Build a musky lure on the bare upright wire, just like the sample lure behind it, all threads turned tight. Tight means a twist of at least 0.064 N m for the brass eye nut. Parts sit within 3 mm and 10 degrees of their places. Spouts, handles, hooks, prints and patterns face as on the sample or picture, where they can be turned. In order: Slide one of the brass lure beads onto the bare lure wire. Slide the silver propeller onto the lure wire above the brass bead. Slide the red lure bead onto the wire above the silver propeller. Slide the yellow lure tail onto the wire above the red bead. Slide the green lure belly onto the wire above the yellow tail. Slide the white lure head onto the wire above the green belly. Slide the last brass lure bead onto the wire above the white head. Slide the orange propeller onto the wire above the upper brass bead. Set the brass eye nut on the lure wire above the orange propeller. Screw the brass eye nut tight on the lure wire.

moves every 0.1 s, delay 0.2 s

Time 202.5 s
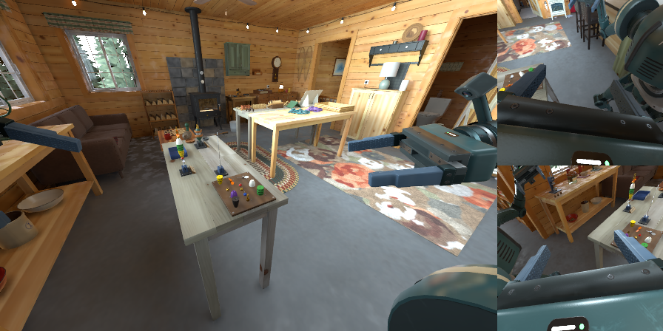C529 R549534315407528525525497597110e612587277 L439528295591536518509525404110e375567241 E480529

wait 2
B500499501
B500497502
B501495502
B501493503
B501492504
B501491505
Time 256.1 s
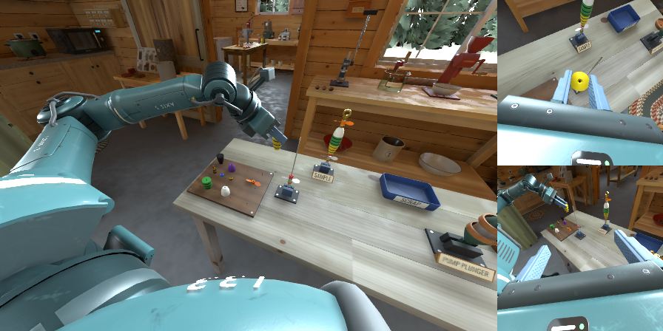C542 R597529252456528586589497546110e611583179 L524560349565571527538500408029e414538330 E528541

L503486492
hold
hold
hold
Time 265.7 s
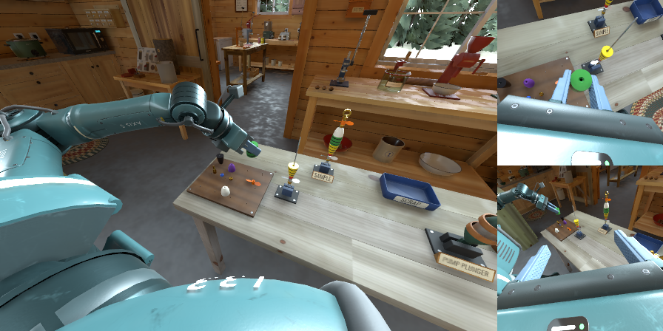C542 R597530252456528586589497546110e611583179 L507569347559573535552499414031e401541320 E528541

L532473492500512500500
L523480494500508499500
L512490497500504499500
hold
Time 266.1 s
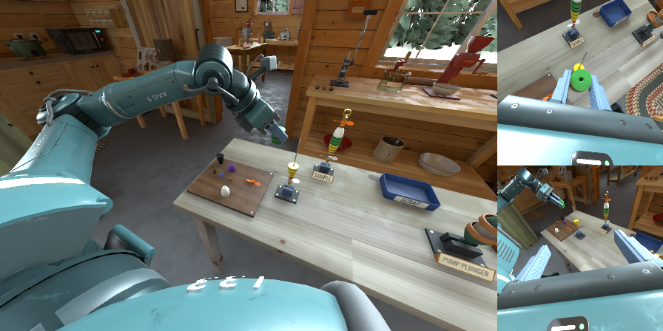C542 R597530252456528586589497546110e611583179 L523556343564573522533499406031e416538330 E528541

hold
L500500500
L501500501
L506500503
L512500506
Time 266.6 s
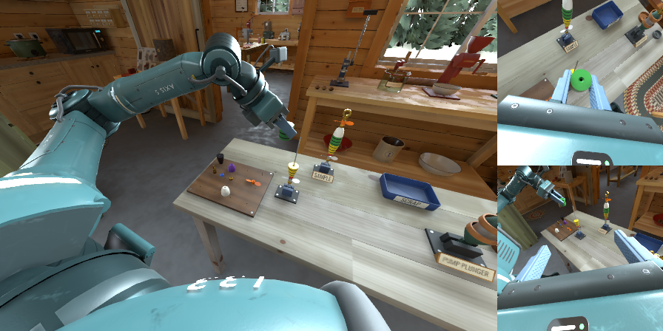C542 R597529252456528586589497546110e611583179 L526553342566573520530499405031e419538332 E528541

L518500509
L522500510e522496508
L520501509e520497507
L516502507e516499505
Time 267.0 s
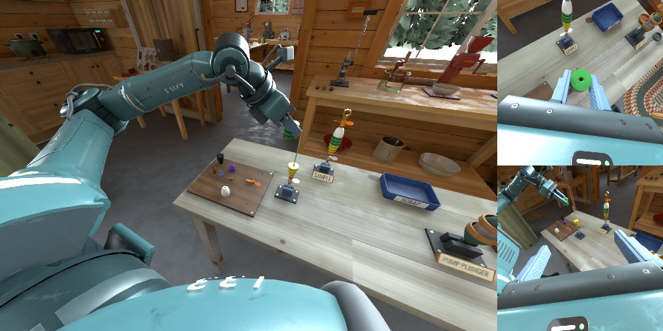C542 R597529252456528586589497546110e611583179 L531553344566573520530499405031e423538334 E528541

L509504505e508499502
L504505502e504502501
L501505500e500501500
L500506500e499503500
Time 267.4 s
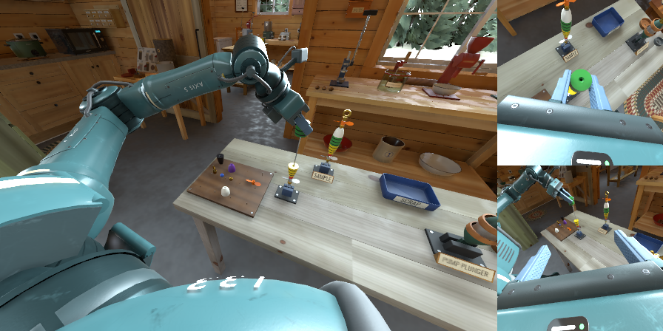C542 R597529252456528586589497546110e611583179 L538554347566573520530499405031e430536336 E528541

L500508500e500505500
L500506500e501504500
L500504500e500501500
hold
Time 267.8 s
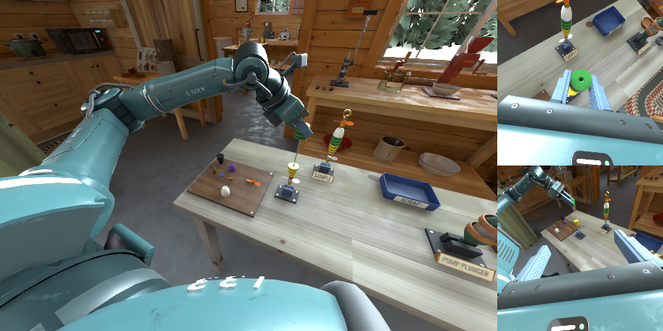C542 R597530252456528586589497546110e611583179 L538557348566573520530499405031e430538336 E528541

hold
hold
L500512500
L500525500
